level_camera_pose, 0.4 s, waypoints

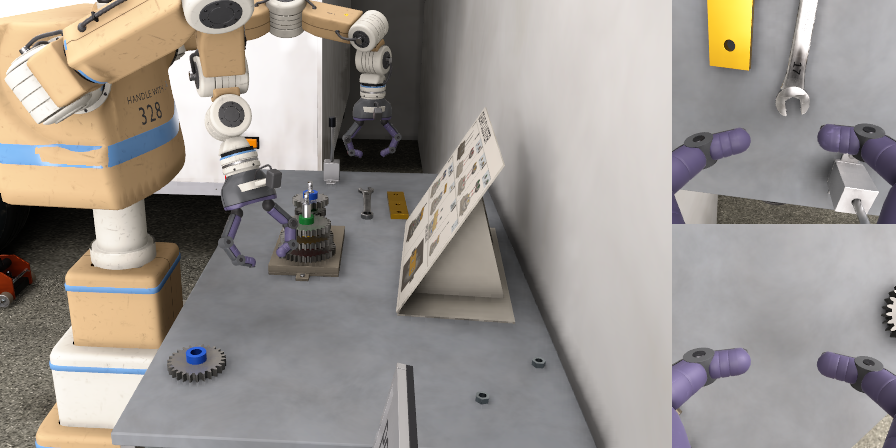R -104 462 1021, 27 91 -31, -75 0 -66, 43, tips 0 -30 130, 0 29 130. L 89 471 1665, 1 100 0, -99 0 -15, 43, tips 0 30 130, 0 -30 130. Base. Camera 562, 0 36 93, 100 -1 0
R474616505527591469425500434043t500500500i500500500 L522618666501600500401500485043t500500500i500500500 B500500500

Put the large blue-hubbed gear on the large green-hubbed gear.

R469623482508593464402500480043t500499500i500500501 B500500499
